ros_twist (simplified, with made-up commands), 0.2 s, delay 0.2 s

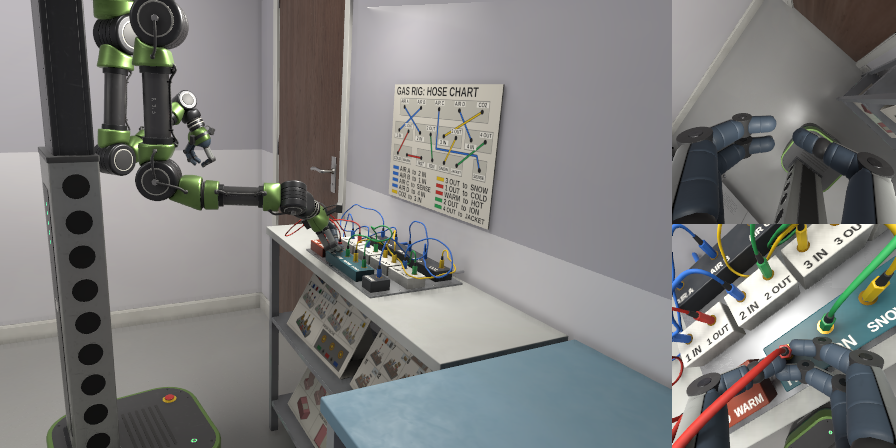R 535 -344 895, 55 -18 -81, -58 -79 -22, 0, tips 0 -7 126, 12 13 132, -12 -2 126. L 358 342 1057, 11 33 -94, 48 -84 -24, 16, tips 0 17 130, 12 -16 131, -12 -16 130. Base. Camera -287 -1556 1334, 54 81 -24, 84 -55 3

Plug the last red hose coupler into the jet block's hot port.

right_twist: {linear: {x: -0.006, y: 0.009, z: -0.001}, angular: {x: 0.00, y: 0.00, z: 0.00}}
right_gripper: {position: 0.000}
right_thumb: {thumb_x: 0.000, thumb_y: 0.000, thumb_z: 0.000}
right_index: {index_x: 0.000, index_y: 0.000, index_z: 0.000}
right_middle: {middle_x: 0.000, middle_y: 0.000, middle_z: 0.000}
left_twist: {linear: {x: 0.000, y: 0.000, z: 0.000}, angular: {x: 0.00, y: 0.00, z: 0.00}}
left_gripper: {position: 0.016}
left_thumb: {thumb_x: 0.000, thumb_y: 0.000, thumb_z: 0.000}
left_index: {index_x: 0.000, index_y: 0.000, index_z: 0.000}
left_middle: {middle_x: 0.000, middle_y: 0.000, middle_z: 0.000}
cmd_vel: {linear: {x: 0.000, y: 0.000}, angular: {z: 0.00}}
